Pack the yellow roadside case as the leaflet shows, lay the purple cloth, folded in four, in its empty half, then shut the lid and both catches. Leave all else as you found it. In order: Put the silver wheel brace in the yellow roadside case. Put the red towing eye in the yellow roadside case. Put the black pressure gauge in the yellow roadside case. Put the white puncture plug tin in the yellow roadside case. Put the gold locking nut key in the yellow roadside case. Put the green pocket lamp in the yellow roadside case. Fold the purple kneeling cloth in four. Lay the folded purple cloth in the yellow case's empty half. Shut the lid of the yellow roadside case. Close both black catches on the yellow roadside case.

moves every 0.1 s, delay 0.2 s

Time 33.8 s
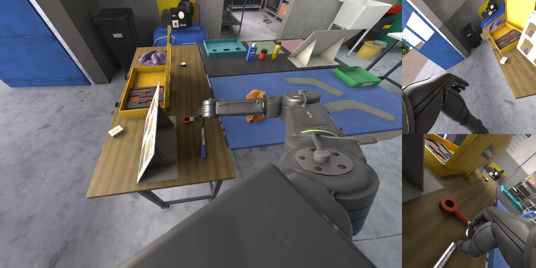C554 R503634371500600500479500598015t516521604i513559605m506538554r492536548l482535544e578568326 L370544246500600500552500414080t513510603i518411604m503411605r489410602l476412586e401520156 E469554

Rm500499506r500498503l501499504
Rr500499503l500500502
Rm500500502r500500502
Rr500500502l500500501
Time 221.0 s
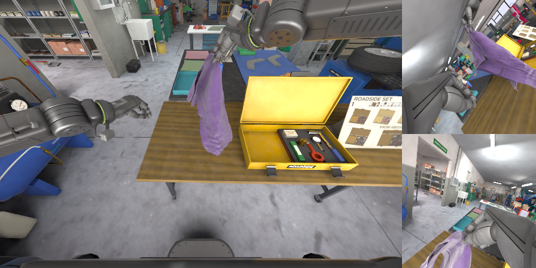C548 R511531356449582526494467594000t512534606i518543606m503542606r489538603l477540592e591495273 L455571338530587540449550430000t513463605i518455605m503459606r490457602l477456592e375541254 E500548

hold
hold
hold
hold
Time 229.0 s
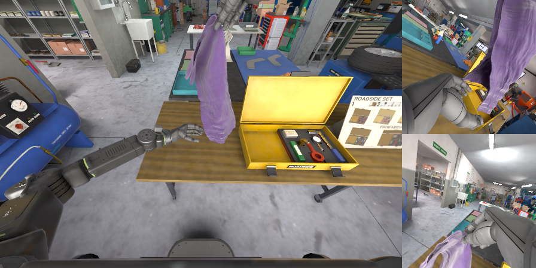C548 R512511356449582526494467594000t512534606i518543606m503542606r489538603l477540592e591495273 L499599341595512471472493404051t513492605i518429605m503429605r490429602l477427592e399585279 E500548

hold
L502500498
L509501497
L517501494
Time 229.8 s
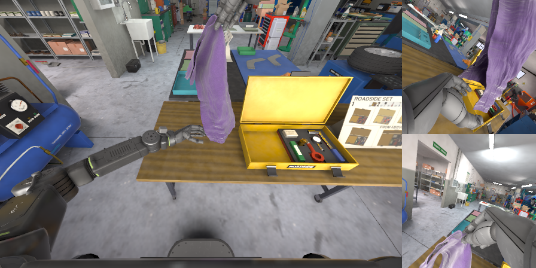C548 R512511356449582526494467594000t512534606i518543606m503542606r489538603l477540592e591495273 L505600340595512471472493404051t513492605i518429605m503429605r490429602l477427592e401586280 E500548

L519501493
hold
hold
Lt500497500i500503500m500503500r500503500l500502500
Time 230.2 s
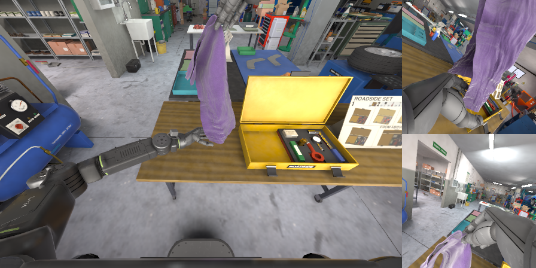C548 R512511356449582526494467594000t512534606i518543606m503542606r489538603l477540592e591495272 L513601337595512471471493404051t513492605i518429605m503429605r490429602l477427592e405586284 E500548

Lt500495500i500505500m500505500r500505500l500504500
Lt500495500i500505500m500505500r500505500l500504500
Lt500495500i500505500m500505500r500505500l500504500
Lt500496500i500505500m500505500r500505500l500504500
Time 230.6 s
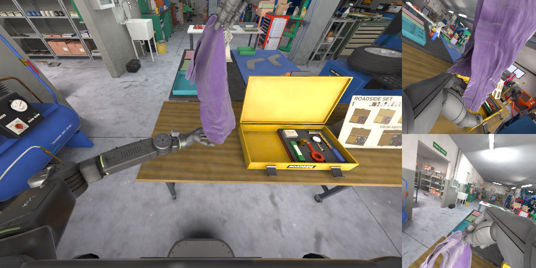C548 R512511356449582526494467594000t512534606i518543606m503542606r489538603l477540592e591495273 L514601337595512471472493404044t513489605i518433605m503433605r490433602l477430592e406586284 E500548

Lt500496500i500505500m500505500r500505500
Lt500496500i500505500m500505500r500505500l500503500
Lt500496500i500505500m500505500r500506500l500504500
Lt500496500i500505500m500505500r500506500
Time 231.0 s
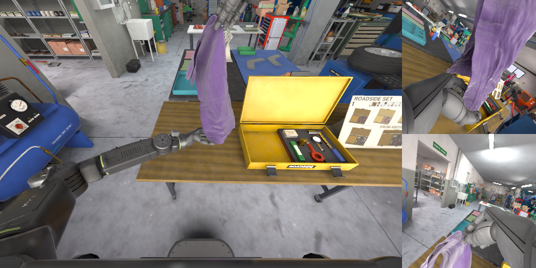C548 R512511356449582526494467594000t512534606i518543606m503542606r489538603l477540592e591495273 L514601337595512471472493404033t513484605i518439605m503439605r490439602l477435592e405586284 E500548

Lt500495500i500506500m500505500r500506500l500504500
Lt500495500i500506500m500505500r500506500l500504500
Lt500495500i500506500m500505500r500506500l500504500
Lt500495500i500506500m500505500r500506500l500505500
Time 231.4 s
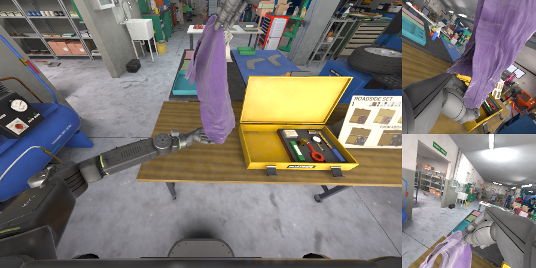C548 R512511356449582526494467594000t512534606i518543606m503542606r489538603l477540592e591495273 L514601337595512471472493404021t513479605i518445606m503445605r490446602l477439592e405586284 E500548

Lt500495500i500506500m500505500r500506500l500505500
Lt500495500i500506500m500505500r500506500l500506500
Lt500495500i500506500m500505500r500505499l500506500
Lt500495500m500505500l500506500
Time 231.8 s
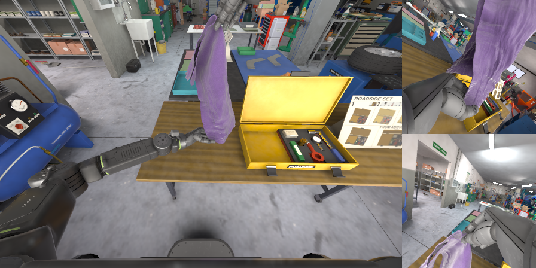C548 R512511356449582526494467594000t512534606i518543606m503542606r489538603l477540592e591495273 L514601337595512471472493404008t513473605i518453606m503451605r490454603l477445592e405586284 E500548

Lt499495500i500504499m500505500r500503500l500506500
Lt499494500i500506498m500506500r500504500l500506500
Lt500493499m500506499r500504500l501506500
Lt500492499m500504499l501506499
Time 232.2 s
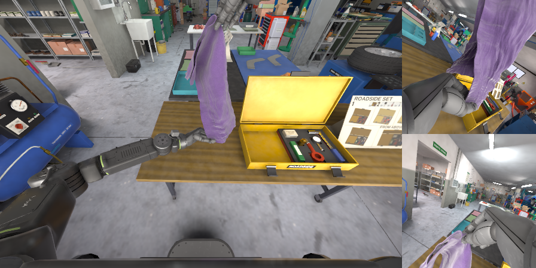C548 R512511356449582526494467594000t512534606i518543606m503542606r489538603l477540592e591495273 L514601337595512471472493404000t513469605i518457606m503457606r490458602l476453592e405586284 E500548

Lt501491497
Lt501483495i498509497m501505498
Lt502477491i497512495m501507497l500501500
Lt503476490i498513494m501507496
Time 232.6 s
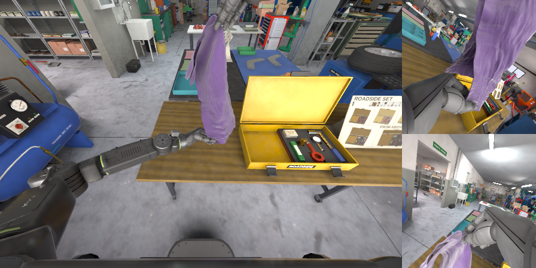C548 R512511356449582526494467594000t512534606i518543606m503542606r489538603l477540592e591495273 L514601337595512471472493404000t512468606i519458606m503460606r490462602l477460591e405586284 E500548

hold
hold
hold
Lt504476491
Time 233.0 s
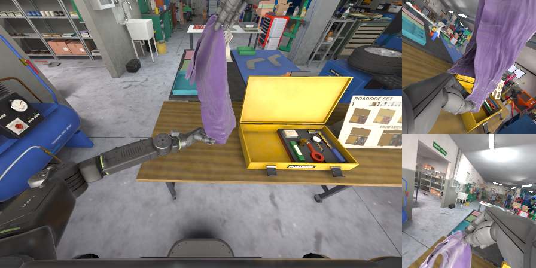C548 R512511356449582526494467594000t512534606i518543606m503542606r489538603l477540592e591495273 L514601337595512471472493404000t510467606i514458605m502460606r490462602l477460592e405586284 E500548

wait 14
Le504509496
Le505515492
Le507521489
Le509524487
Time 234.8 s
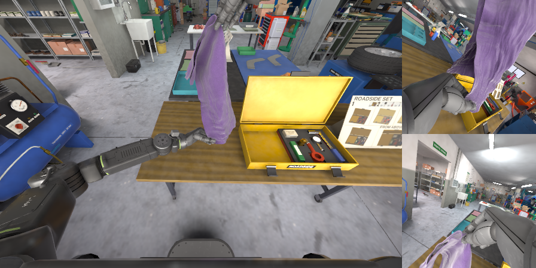C548 R512511356449582526494467594000t512534606i518543606m503542606r489538603l477540592e591495273 L514601337595512471471494404000t511467606i514458605m502460606r490462602l477460592e406586284 E500548

R501501498 L498498500500500501500e507520488
R505508498500501500500 L493492501502498504500i502513495e498503495
R512519498 L486484502504496510500e483474507
R521533497 L478473503506493516500
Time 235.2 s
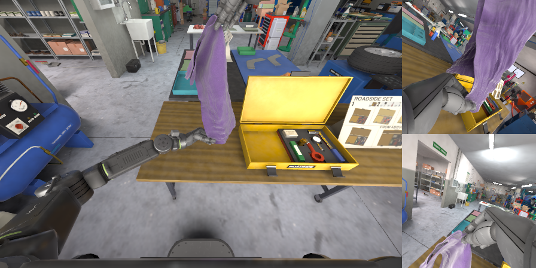C548 R512511356449582526494467594000t512534606i518543606m503542606r489538603l477540592e591495273 L514600337595512471471493404000t510467606i514458605m502460606r490462602l477460592e408593280 E500548

R529545496500500500500 L471463504508491521500
R533555495e533529498 L465456505510489524500
R532561494500499499500e534536501 L463453507511488525500
R526566494500498498500e531541506 L463452508512488526500
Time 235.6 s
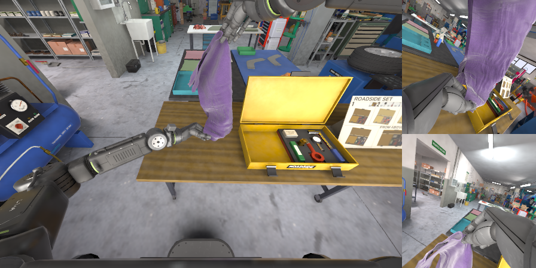C548 R517520356449582526495467594000t512534606i518543606m503542606r489538603l477540592e597498271 L508594338593528477477495403000t510467606i514457605m502460606r490462602l477460592e400582283 E500548

R518569495500497496500e523539509 L465451508512488527500
R507571496501495495500e514535513 L468450508511489528500
R498572497501494493500e505531518 L472449508510490528500
R490572496501494492500e499531523 L476446509509491528500
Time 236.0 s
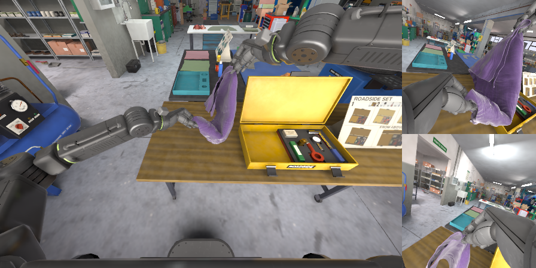C548 R526541355450583526493467594000t512534606i518544606m503542606r489538603l477540592e607510272 L496580342583556494491503400000t510467606i514457605m502460606r490462602l477460592e393570282 E500548

R486571496501493492500e494532527 L480444510509492529500e511449520
R484571497502493492500e492535528 L485442511508493530500e516441521
R483570497502493492500e490536528 L489440512507494530500e521431518
R484567497502493492500e488537527 L493439512506494530500e526422513
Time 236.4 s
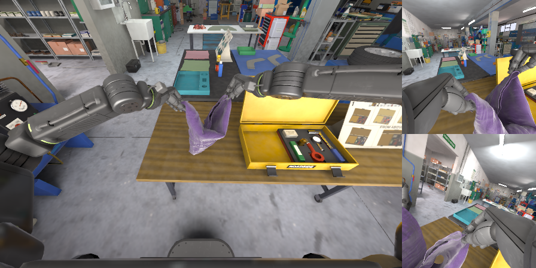C548 R525564354455586523484467593000t512534606i518544606m503542606r489538603l477540592e608520278 L487564345561578510499513401000t510467606i514457605m502460606r490462602l477460592e394556287 E500548

R485560497502494493500e488535523 L496438513506495530500e531417507
R488547497501495494500e489529518 L497438513506495530500e536417500
R492533497501497496500t502521492i498489496m501494497r500501500l499501500e492521512 L498442512506495528500e537424494
R496518498t501506497i500501499m500505499r500508501l497509502e495511507 L498452509505496523500e533439491
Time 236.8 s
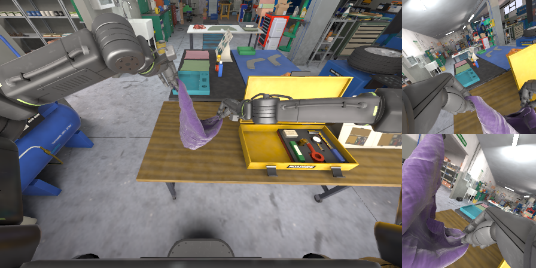C548 R520587353461590522474467591000t512534606i518544606m503542606r489538603l477540592e605532287 L483546350531593519500520402000t510467606i514457605m502460606r490462602l477460592e401532291 E500548

R499508498t501485500i500518501m500521501r498526502l498525502 L499465506504497516500e525457491
R501502498t501474499i500526499m500524500r500529501l500527500 L499479503e515476494
Rt501474499i500524498m501517499r500523499 L499490501501499504500
R501499499t500485499i500513498m501511498r502510498l502507499
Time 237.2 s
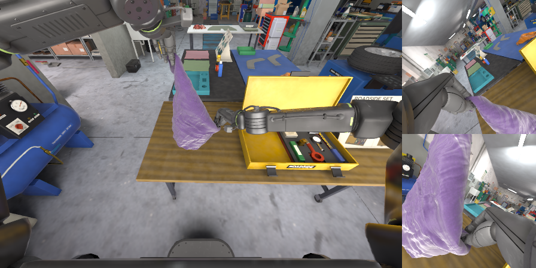C548 R518596353464591521470467590004t512532605i518548607m503549606r488548604l474551594e603537290 L481530354504597525498525403000t510467606i514457605m502460606r490462602l477460592e411511289 E500548

R503498498t500495499m500506499r501504498l502506498
R508495494l501504499
R516492488
R526487482
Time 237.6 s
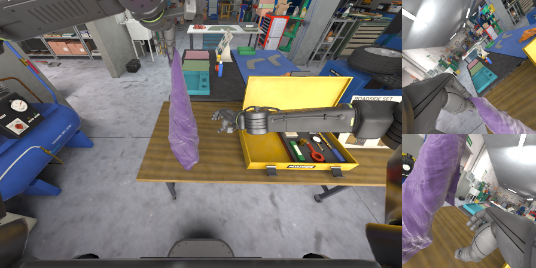C548 R518596353464591521470467590049t513508605i518571605m504569605r489570603l476570593e603537289 L481528355500597526498526403000t510467606i514457605m502460606r490462602l477460592e413508288 E500548

R533484477
R538482474
R537485472502499499500
R531493467506498496500
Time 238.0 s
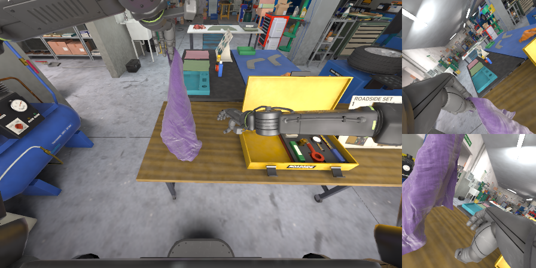C548 R525592348464591522470467590050t513508604i518571605m503570605r489571602l477573592e610535282 L481528355500597526498526403000t510467606i514457605m502460606r490462602l477460592e413508288 E500548

R520505465511497493500
R505518466516496490500
R493525470519495489500
R488524477517496491500
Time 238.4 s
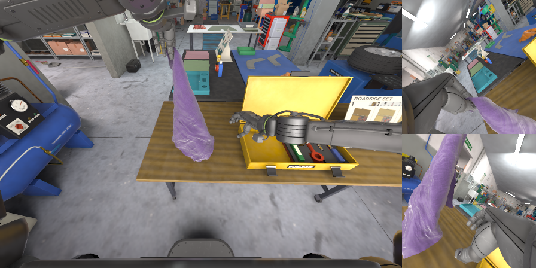C548 R536590339467591526468463587050t513508604i518571605m503570605r489571602l477573592e619537269 L481528355500597526498526403000t510467606i514457605m502460606r490462602l477460592e413508288 E500548

R488517484513497494500
R492509490
hold
R499501497
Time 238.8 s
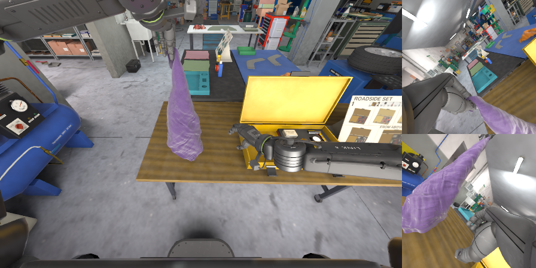C548 R534597332475587542460451577050t513508604i518571605m503570605r489571602l477573592e621546268 L481528355500597526498526403000t510467606i514457605m502460606r490462602l477460592e413508288 E500548

hold
hold
hold
hold
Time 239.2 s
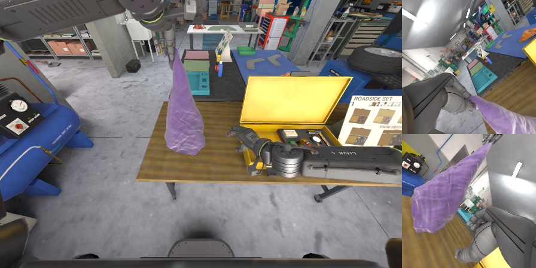C548 R533598331476586544459450576050t513508604i518571605m503570605r489571602l477573592e621547269 L481528355500597526498526403000t510467606i514457605m502460606r490462602l477460592e413508288 E500548

R499499499
R498499499 L498499499
hold
R498499499
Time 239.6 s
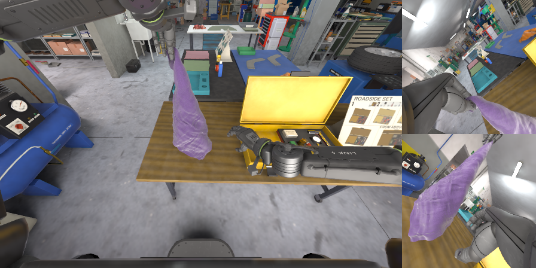C548 R533598331475586544459450576050t513508604i518571605m503570605r489571602l477573592e621547268 L481528355500597526498526403000t510467606i514457605m502460606r490462602l477460592e413508288 E500548

hold
hold
hold
hold
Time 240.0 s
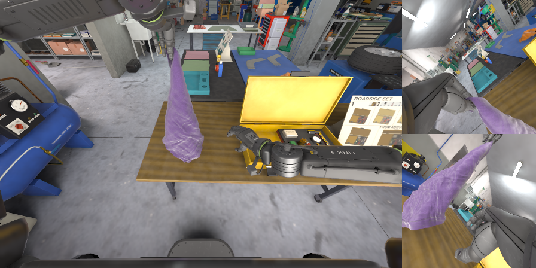C548 R533598331476586544459450576050t513508604i518571605m503570605r489571602l477573592e621547269 L481528355500597526498526403000t510467606i514457605m502460606r490462602l477460592e413508288 E500548

hold
hold
hold
hold
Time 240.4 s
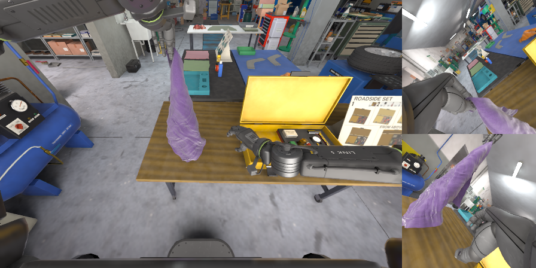C548 R533598331475586544459450576050t513508604i518571605m503570605r489571602l477573592e621547269 L481528355500597526498526403000t510467606i514457605m502460606r490462602l477460592e413508288 E500548

hold
L499499498500504500500
L499498498500508500500e494499496
L499497498500515500500e490497491
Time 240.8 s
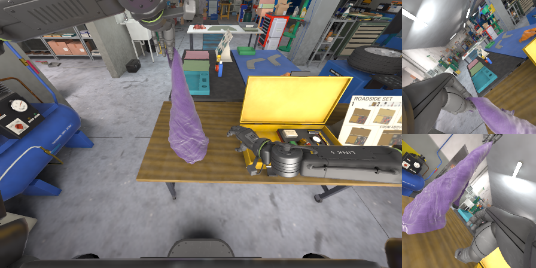C548 R533598331475586544459450576050t513508604i518571605m503570605r489571602l477573592e621547269 L481528355500597526498526403000t510467606i514457605m502460606r490462602l477460592e413508288 E500548

L498495499500520500500
L498494499500524499500e484506492
L498494499500527499500e483512496
L498494499500528499500
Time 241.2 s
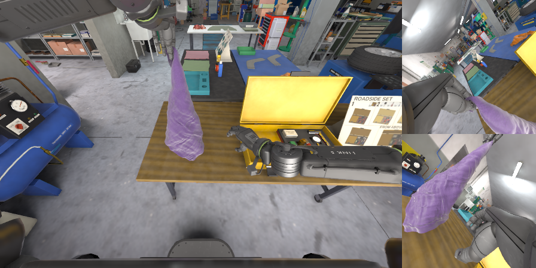C548 R533598331475586544459450576050t513508604i518571605m503570605r489571602l477573592e620547269 L481527355503597525485526404000t510467606i515457605m502460606r490462602l477460592e410508286 E500548

L498494499500529499500
L498494499500529500500
L498493500501529500500
L499493499501529500500
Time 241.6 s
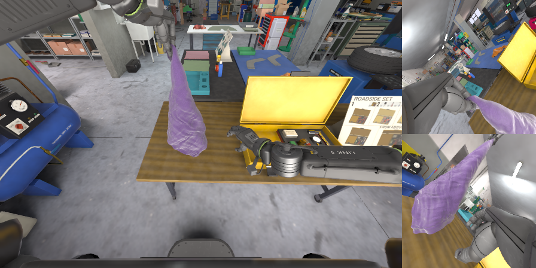C548 R533598331475586544459450576050t513508604i518571605m503570605r489571602l477573592e621547269 L481526355511597523457525413000t510467606i515458605m502460606r490462602l477460592e405512285 E500548

L499494499501529499500
L499494499500529499500
L499494500500529499500e510510513
L499494500500529500500e514506513
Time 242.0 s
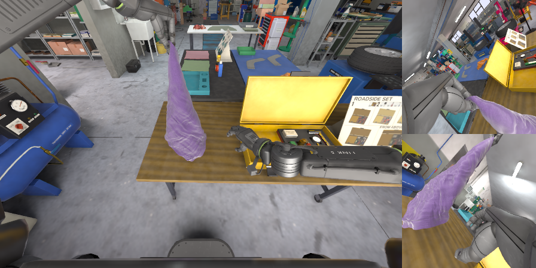C548 R533598331476586544459450576050t513508604i518571605m503570605r489571602l477573592e621547269 L481524355518597518432526432000t510467606i515458605m502460606r490462602l477460592e404518288 E500548

L499494499500529500500e518505515
L500494499500528500500e521504515
L500495499500527500500e523502514
L500496499501522500500e521498512
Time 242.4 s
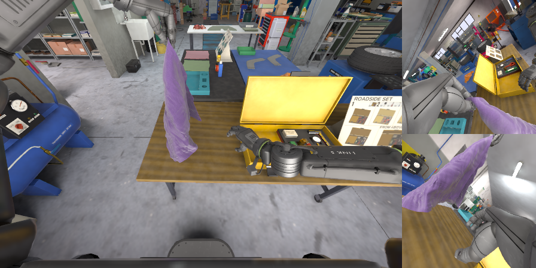C548 R533598331476586544459450576050t513508604i518571605m503570605r489571602l477573592e621547269 L481522355523597511413526457000t510467606i515458605m502460606r490462602l477460592e408520292 E500548

L500496499501517499500e517497508
hold
L499498498500505500500
hold
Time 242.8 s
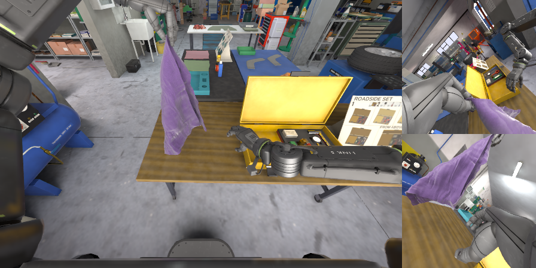C548 R533598331476586544459450576050t513508604i518571605m503570605r489571602l477573592e621547269 L481521355525597505405526481000t509467606i515458605m502460606r490462602l477460592e414520295 E500548

hold
hold
hold
hold
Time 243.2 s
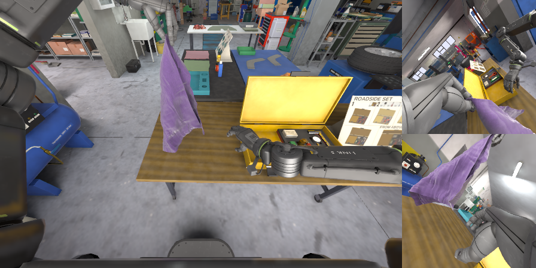C548 R533598331476586544459450576050t513508604i518571605m503570605r489571602l477573592e621547269 L481521355526597504405526485000t509467606i515458605m502460606r490462602l477460592e415520296 E500548

hold
hold
hold
hold
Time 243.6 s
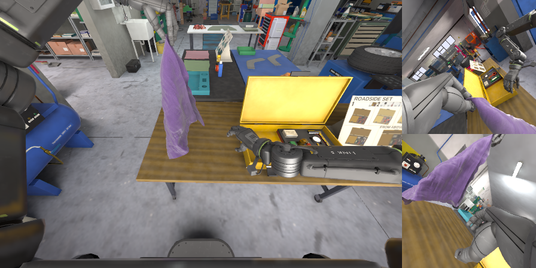C548 R533598331475586544459450576050t513508604i518571605m503570605r489571602l477573592e621547269 L481521355526597504405526485000t509467606i515458605m502460606r490462602l477460592e415520296 E500548

hold
hold
hold
hold
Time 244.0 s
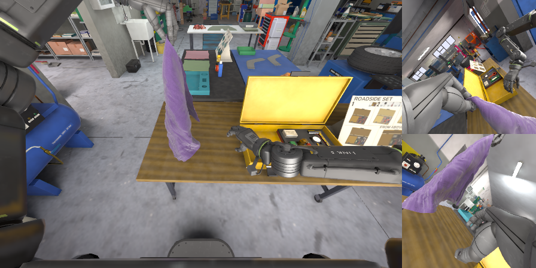C548 R533598331475586544459450576050t513508604i518571605m503570605r489571602l477573592e621547269 L481521355526597504405526485000t509467606i515458605m502460606r490462602l477460592e415520296 E500548

hold
hold
hold
hold
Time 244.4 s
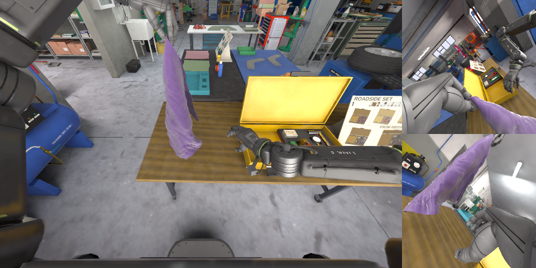C548 R533598331475586544459450576050t513508604i518571605m503570605r489571602l477573592e621547269 L481521355526597504405526485000t509467606i515458605m502460606r490462602l477460592e415520296 E500548

hold
hold
hold
hold
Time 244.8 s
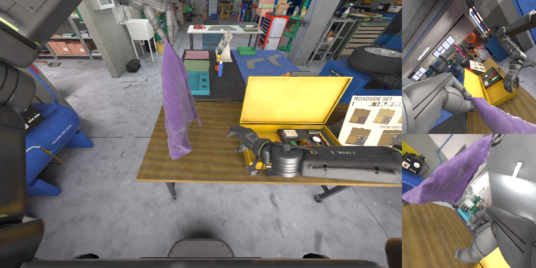C548 R533598331475586544459450576050t513508604i518571605m503570605r489571602l477573592e621547269 L481521355526597504405526485000t509467606i515458605m502460606r490462602l477460592e415520296 E500548

hold
hold
hold
hold
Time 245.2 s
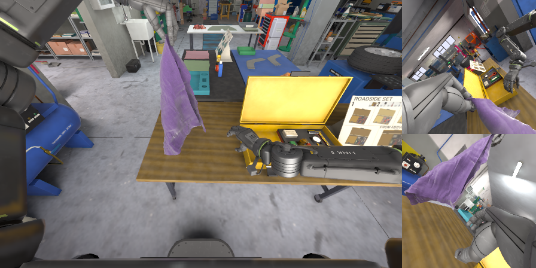C548 R533598331475586544459450576050t513508604i518571605m503570605r489571602l477573592e621547269 L481521355526597504405526485000t509467606i515458605m502460606r490462602l477460592e415520296 E500548

hold
hold
hold
hold
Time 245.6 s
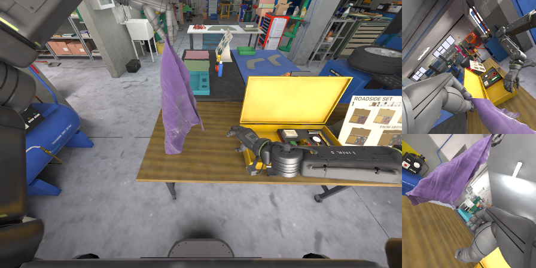C548 R533598331475586544459450576050t513508604i518571605m503570605r489571602l477573592e621547269 L481521355526597504405526485000t509467606i515458605m502460606r490462602l477460592e415520296 E500548

hold
hold
hold
hold
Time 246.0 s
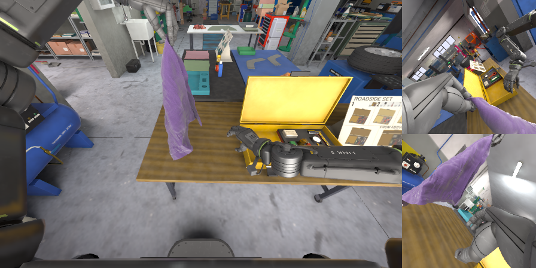C548 R533598331475586544459450576050t513508604i518571605m503570605r489571602l477573592e621547269 L481521355526597504405526485000t509467606i515458605m502460606r490462602l477460592e415520296 E500548

hold
hold
hold
hold
